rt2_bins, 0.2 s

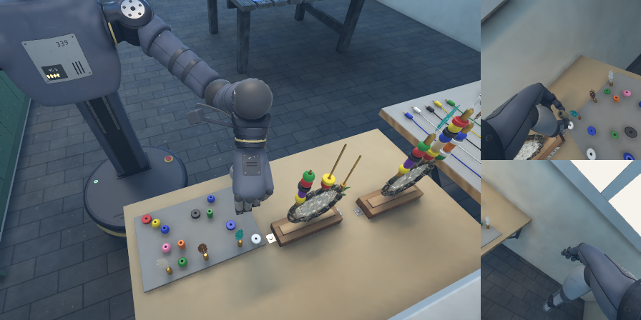R 540 -220 1035, 0 0 -100, 100 0 0, 96, tips 15 -12 123, 21 106 124, 4 106 125, -13 107 122, -28 104 102. L 669 291 892, -3 -8 -100, -95 32 0, 6, tips 15 -31 124, 16 -59 126, 7 -45 63, -10 -41 57, -22 -41 51. Base. Camera 907 179 1362, -57 27 -77, 41 91 2

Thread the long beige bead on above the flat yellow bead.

0 128 128 128 128 128 128 0 128 128 128 128 128 128 128 128 128 128 128 128 128 128 128 122 143 145 128 128 156 255 128 128 128 128 128 128 128 128 128 128 128 128 128 127 128 128 128 128
